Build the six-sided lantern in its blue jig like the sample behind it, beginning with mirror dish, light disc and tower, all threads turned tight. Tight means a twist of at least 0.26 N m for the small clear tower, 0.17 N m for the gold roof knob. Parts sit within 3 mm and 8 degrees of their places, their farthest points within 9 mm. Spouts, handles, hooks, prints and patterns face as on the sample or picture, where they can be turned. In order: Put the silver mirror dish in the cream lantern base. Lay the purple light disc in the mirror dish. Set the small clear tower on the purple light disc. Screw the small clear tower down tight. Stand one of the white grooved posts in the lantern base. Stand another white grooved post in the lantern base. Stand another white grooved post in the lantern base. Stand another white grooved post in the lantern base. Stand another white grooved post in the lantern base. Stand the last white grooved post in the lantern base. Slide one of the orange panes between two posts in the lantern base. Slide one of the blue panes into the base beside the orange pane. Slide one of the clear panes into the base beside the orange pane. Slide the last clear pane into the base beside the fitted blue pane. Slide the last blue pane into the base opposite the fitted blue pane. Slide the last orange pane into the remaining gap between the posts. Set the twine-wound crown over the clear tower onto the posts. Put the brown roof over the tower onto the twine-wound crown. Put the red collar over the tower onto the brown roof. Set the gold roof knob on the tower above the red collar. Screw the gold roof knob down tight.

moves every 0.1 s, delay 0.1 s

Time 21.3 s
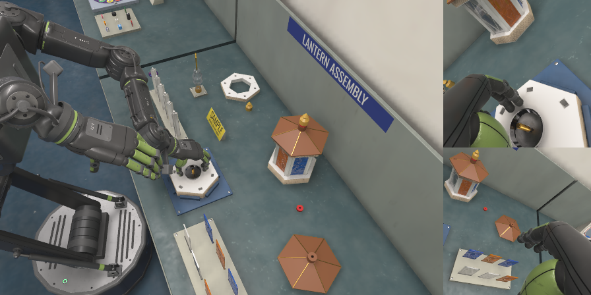C553 R456634339500600500599500511096t515488623i521606624m504606625r487607622l472604602e375586284 L478728398500600500406500467066t515496624i524415625m507415625r490459558l478460553e423672461

L499456504500492500500t500498500m500499500e509481500
L495451510500490500500t500498500l500500503e509479504
L491453520500489500500r500500502l500500502e506482511
L486463533500488500500r500500502l500500502e502487523
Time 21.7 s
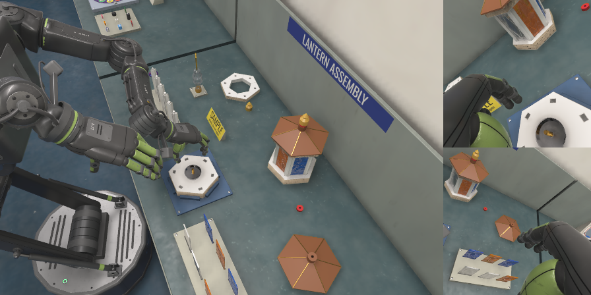C553 R456634339500600500599500511096t515488623i521606624m504606625r487607622l472604602e375585284 L477709401500600500411500455068t515495624i524412626m507412625r490459564l478461558e427665462

L482475544500488500500e500483534
L480487550500488501500r500500501e497478542
L480493552500489501500e494472545
L479496552500490500500e491470544
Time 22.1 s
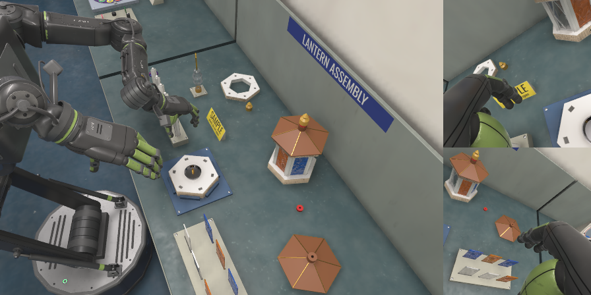C553 R456634339500600500599500511096t515488623i521606624m504606625r487607622l472604602e375585284 L470700420500600500420500440067t515494624i524412626m507412625r490460565l478461559e427657476

L478496553500490500500e487467544
L478496553500490501500e483467542
L478496553500490501500e479469540
L478497552500490501500e475480537
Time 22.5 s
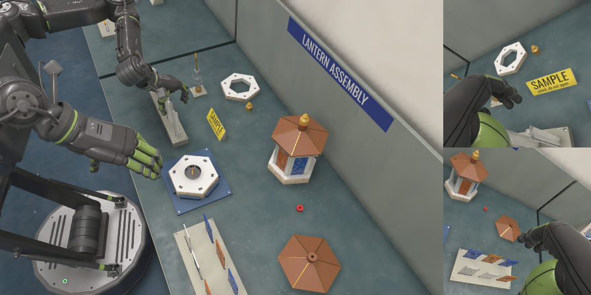C553 R456634339500600500599500511096t515488623i521606624m504606625r487607622l472604602e375586284 L461698443500600500430500429067t515494624i524412626m507412625r490460565l478461559e421643496

L478496552500490501500e470489537
L479496552500490501500
L479497552500490501500
L478496552500490500500
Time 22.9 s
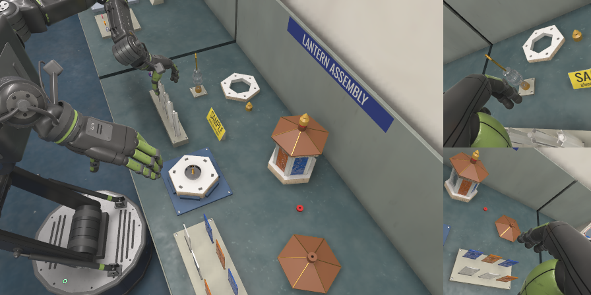C553 R456634339500600500599500511096t515488623i521606624m504606625r487607622l472604602e375585284 L452697466500600499441499419067t515494624i524412626m507412625r490460566l478461559e408637513

L478496551501490500500
L479496551501490500500
L479495551500490500500e455494522
L479495551500490500500e454494518
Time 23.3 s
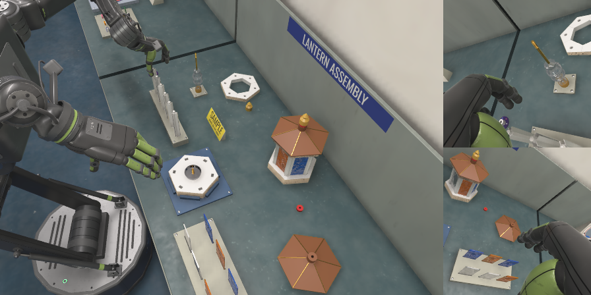C553 R456634339500600500599500511096t515488623i521606624m504606625r487607622l472604602e375585284 L444696489500600500455500411067t515494624i524412626m507412625r490460566l478461559e389636526

L479496551500490500500e454497514
L479496550500490500500e455499511
L478497550501490500500
L479501550501489500500
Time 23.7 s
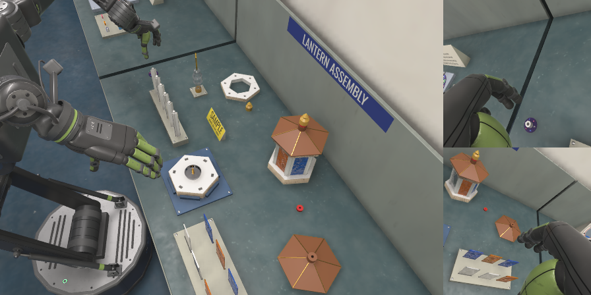C553 R456634339500600500599500511096t515488623i521606624m504606625r487607622l472604602e375585284 L435694511500600499469499405067t515494624i524412626m507412625r490460566l478461559e369635533

L480508547500488500500
L483523538500488500500
L488538528501488500500
L494547515501488500500
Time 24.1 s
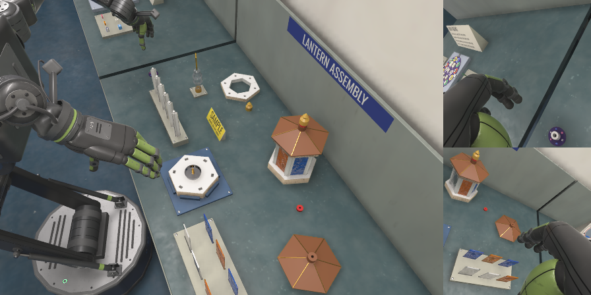C553 R455633339501600500599500511096t515488623i521606624m504606625r487607622l472604602e375586284 L428702531500600499486499401067t515494624i524412626m507412625r490460566l478461559e355635535

L498552505500489500500
L500553500500490500500
L500551499501491500500
L499540499501493500500
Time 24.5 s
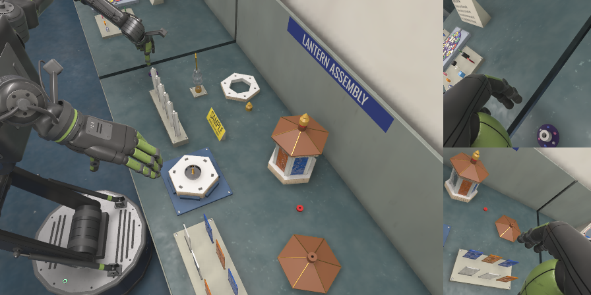C553 R456634339500600500599500511096t515488623i521606624m504606625r487607622l472604602e375586284 L427725533500600499503499400067t515494624i524412626m507412625r490460566l478461559e363640534

L499526499
L499512499500499499500
hold
hold
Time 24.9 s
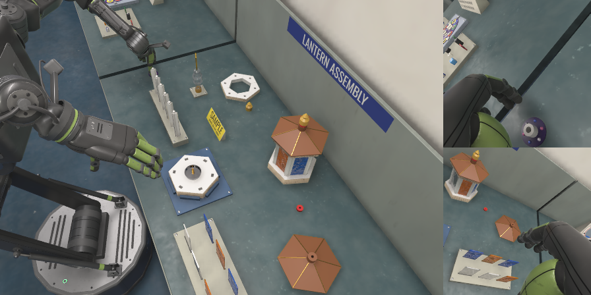C553 R456634339500600500599500511096t515488623i521606624m504606625r487607622l472604602e375586284 L427735533500600499508499400067t515494624i524412626m507412625r490460566l478461559e370644532

hold
hold
hold
L500498498e503496500
Le503496500
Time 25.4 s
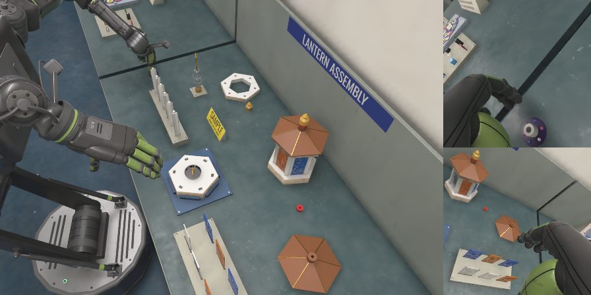C553 R456634339500600500599500511096t515488623i521606624m504606625r487607622l472604602e375586284 L427735533500600499508499400067t515494624i524412626m507412625r490460566l478461559e370644532

hold
hold
hold
L499504499
L499510498
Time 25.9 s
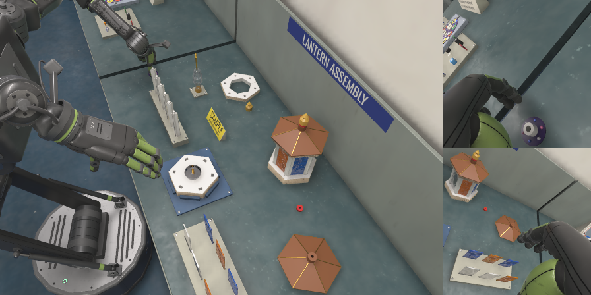C553 R456634339500600500599500511096t515488623i521606624m504606625r487607622l472604602e375586284 L427735533500600499508499400067t515494624i524412626m507412625r490460566l478461559e370643532

L500512498
L500510499
L499505500
hold
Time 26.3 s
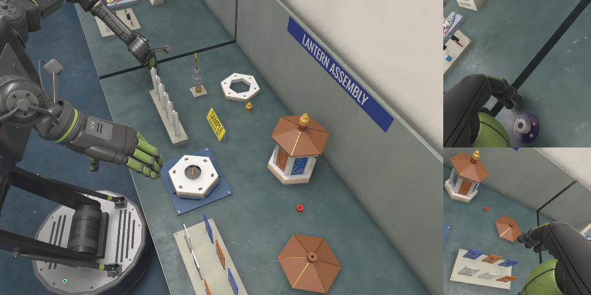C553 R456634339500600500599500511096t515488623i521606624m504606625r487607622l472604602e375586284 L427740532500600499508499400067t515494624i524412626m507412625r490460566l478461559e373645531

hold
L499499499
hold
Lt500494500i500504500m500505500
hold
Lt500495500i500504500m500505500
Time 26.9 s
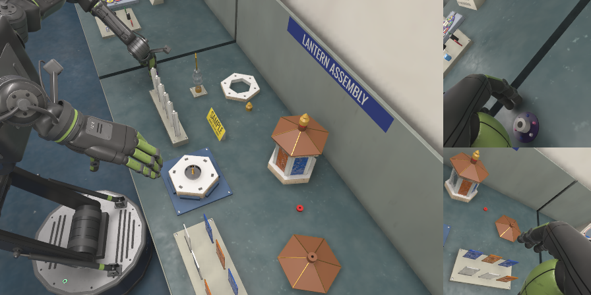C553 R456634339500600500599500511096t515488623i521606624m504606625r487607622l472604602e375586284 L427740532500600499508499400062t515491624i524414626m507414625r490460566l478461559e373646531

Lt500496500i500504500m500505500
Lt500496500i500504500m500505500
Lt500496500i500505500m500505500
Lt500496500i500505500m500505500
